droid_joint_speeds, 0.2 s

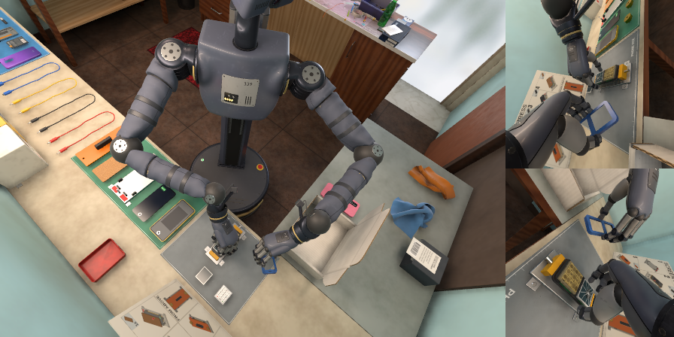R joints 66 21 -85 95 31 -61 21, 584 7 39, 34 -25 -91, 59 81 0, 31, tips 15 15 124, 15 79 125, 6 43 74, -10 41 66, -21 39 60. L joints 65 50 -75 91 -83 40 119, 607 165 81, 41 -7 -91, -12 98 -13, 42, tips 16 -19 124, 21 -76 126, 4 -76 126, -12 -75 121, -27 -71 109. Torso joints 653. Base. Camera 777 10 958, -49 8 -87, -7 99 13

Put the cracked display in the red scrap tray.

[0.00, 0.00, 0.00, 0.00, 0.00, 0.00, 0.00, 0.69, 0.000, 0.017, -0.001, 0.000, -0.010, 0.000, 0.000, 0.000, 0.000, 0.000, 0.000, 0.000, 0.000, 0.000, 0.000, 0.00, 0.00, 0.00, 0.00, 0.00, 0.00, -0.01, 0.72, 0.000, 0.000, 0.000, 0.000, 0.000, 0.000, 0.000, 0.000, 0.000, 0.000, 0.000, 0.000, 0.000, 0.000, 0.000, 0.000, 0.000, 0.000, 0.00]
